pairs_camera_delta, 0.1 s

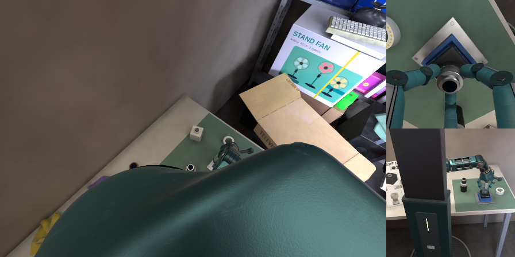R 155 162 857, 0 46 89, -38 82 -43, 35, tips 0 -27 153, 22 13 152, -22 13 153. Base. Camera 915, 0 -46 -89

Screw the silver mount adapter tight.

position x=+0 y=+0 z=+0 rotation rx=-0.1 ry=+0.3 rz=+0.4 grip=+2 thumb thumb_x=+0 thumb_y=-1 thumb_z=+0 index index_x=+1 index_y=+1 index_z=+0 middle middle_x=-1 middle_y=+0 middle_z=+0 | base forward=+0 left=+0 turn_left=+0.0
